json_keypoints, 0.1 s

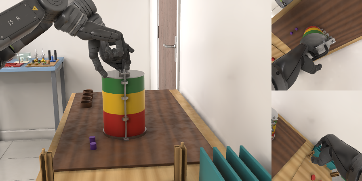R 522 -305 301, 25 4 -97, 95 17 26, 28, tips 15 17 124, 15 77 126, 7 44 74, -10 40 66, -22 39 59. L 579 20 285, 93 14 -33, 33 4 94, 26, tips 15 -26 124, 23 -67 125, 6 -66 125, -10 -41 62, -22 -39 56. Base. Camera 494 -1175 456, 9 97 -24, 100 -9 -2
{"right": {"points": [491.7, -309.9, 416.5, 499.2, -308.7, 294.4, 545.0, -300.6, 306.8], "thumb": [14.9, 17.1, 124.1], "index": [14.5, 76.7, 125.5], "middle": [6.6, 43.7, 73.7], "ring": [-9.7, 40.4, 65.8], "little": [-21.6, 39.3, 59.1]}, "left": {"points": [467.1, 3.4, 324.8, 586.7, 21.0, 307.2, 571.7, 19.0, 263.6], "thumb": [15.1, -25.7, 124.0], "index": [23.4, -67.5, 125.4], "middle": [6.0, -66.1, 124.7], "ring": [-10.1, -40.9, 62.1], "little": [-21.5, -39.5, 56.4]}, "base": [0.0, 0.0, 0.000]}

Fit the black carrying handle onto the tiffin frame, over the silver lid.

{"right": {"points": [491.8, -310.0, 416.4, 499.2, -308.7, 294.2, 545.3, -300.5, 306.7], "thumb": [15.0, 17.3, 124.1], "middle": [6.7, 43.7, 73.5], "little": [-21.4, 39.4, 59.1]}, "left": {"points": [466.9, 2.8, 324.6, 586.6, 20.4, 307.2, 571.5, 18.4, 263.3], "thumb": [15.1, -25.9, 124.0], "index": [23.9, -67.5, 125.7], "middle": [6.2, -66.8, 124.7], "ring": [-10.1, -40.8, 64.4], "little": [-21.6, -39.7, 57.9]}, "base": [0.1, 0.2, 0.000]}
